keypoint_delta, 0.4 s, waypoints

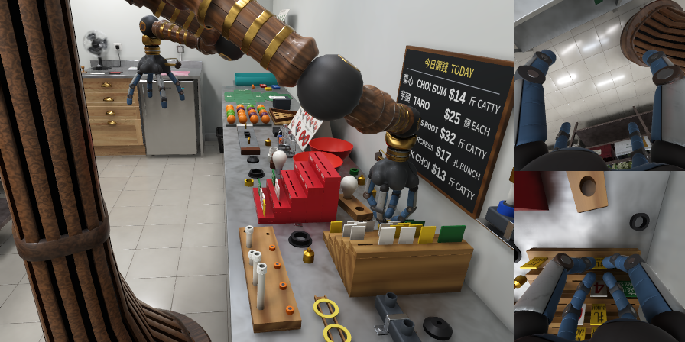R 386 522 904, 0 100 0, 77 0 -64, 27, tips 0 -22 179, 22 0 179, 0 24 179, -23 0 179. L -413 324 1501, 0 100 0, 50 0 -87, 195, tips 0 110 179, 110 0 179, 0 -110 179, -110 0 179. Base. Camera 602, 1 39 92, 100 -2 0

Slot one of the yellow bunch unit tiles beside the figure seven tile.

R500521500512501491488501510t500508500i491500500m500492500r509500500 L499500500501500500501501500 B500500500
